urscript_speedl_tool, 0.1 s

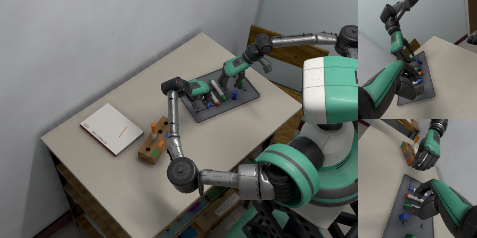R 252 1378 1187, -3 100 -1, -96 -3 -27, 28, tips 15 25 124, 24 68 126, 6 69 125, -10 40 66, -21 39 59. L 133 1369 1085, 14 99 6, -77 15 -62, 20, tips 15 -29 124, 21 -64 126, 4 -64 126, -12 -65 122, -28 -67 109. Base. Camera 1486, 3 80 59, 100 -3 0

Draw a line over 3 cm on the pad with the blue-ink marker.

speedl(in_tool([-0.038, -0.082, 0.095, 0.04, 0.01, -0.04]), a=5) # right
rq_move(180) # right
set_thumb([0.000, 0.000, 0.000]) # right
set_index([0.000, 0.000, 0.000]) # right
set_middle([0.000, 0.000, 0.000]) # right
set_ring([0.000, 0.000, 0.000]) # right
set_little([0.000, 0.000, 0.000]) # right
speedl(in_tool([-0.182, -0.132, 0.063, -0.14, -0.21, 0.27]), a=5) # left
rq_move(201) # left
set_thumb([0.000, 0.000, 0.000]) # left
set_index([0.000, 0.000, 0.000]) # left
set_middle([0.000, 0.000, 0.000]) # left
set_ring([0.000, 0.000, 0.000]) # left
set_little([0.000, 0.000, 0.000]) # left
set_base([0.000, 0.000, 0.00])
